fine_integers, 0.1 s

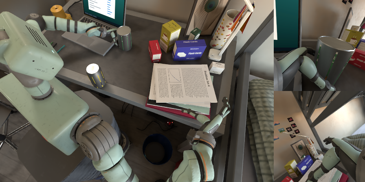R 358 -443 1173, 64 73 -25, 77 -63 13, 81, tips 13 -31 89, 18 110 90, 3 111 91. L 608 165 925, 11 -83 -55, -99 -14 0, 81, tips 13 20 98, 18 -99 98, 3 -100 99. Camera 65 -401 1645, 36 30 -88, 62 -79 -2
35776,-44260,117316,-19358,-10359,-15883,8060,1253,-3097,8910,1793,10974,8969,323,11082,9088,60809,16519,92544,17514,-15284,9411,8060,1258,2031,9790,1770,-9940,9827,335,-9951,9929

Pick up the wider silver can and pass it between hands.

35741,-44275,117316,-19350,-10359,-15896,8060,1242,-3120,8887,1799,11015,9012,329,11046,9090,60947,15843,92075,17511,-15277,9465,8060,1260,1984,9767,1764,-9957,9818,336,-9894,9922
